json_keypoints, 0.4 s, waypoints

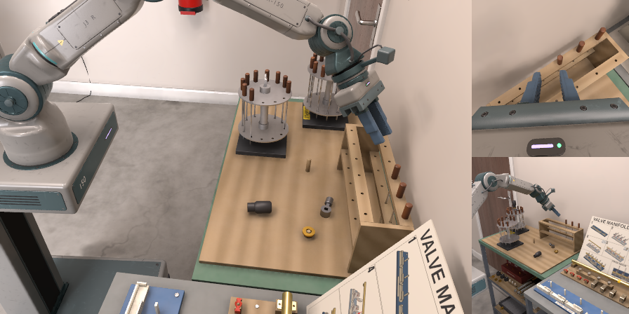R 819 -50 229, 53 -37 -77, -57 -82 1, 30. Camera 553 -733 691, -4 79 -61, 100 5 0
{"arm": {"points": [756.1, -5.3, 321.1, 833.4, -29.3, 229.1, 805.0, -70.2, 229.4]}}

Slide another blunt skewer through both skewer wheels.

{"arm": {"points": [782.1, -57.3, 290.6, 861.2, -74.3, 198.5, 836.1, -117.4, 198.4]}}
